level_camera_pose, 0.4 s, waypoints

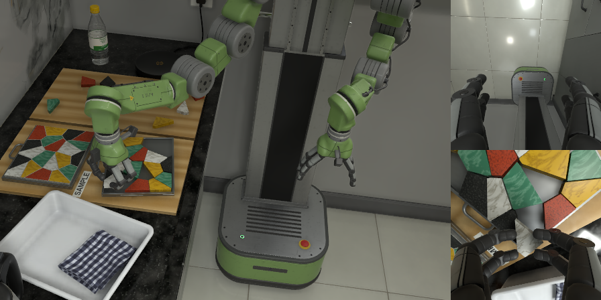R -234 932 913, 0 100 1, 78 0 -62, 22, tips 19 -20 130, 18 18 130, -18 20 130, -18 -20 131. L 353 952 995, 0 100 0, -99 0 10, 126, tips 18 74 147, 18 -74 147, -18 -74 147, -18 74 147. Base. Camera 978, 4 66 75, 100 -7 0
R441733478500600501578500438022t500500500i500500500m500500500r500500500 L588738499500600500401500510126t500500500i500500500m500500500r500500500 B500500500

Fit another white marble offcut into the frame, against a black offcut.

R442733478500600500579500438007t500502499i500497499m500495498r500506497
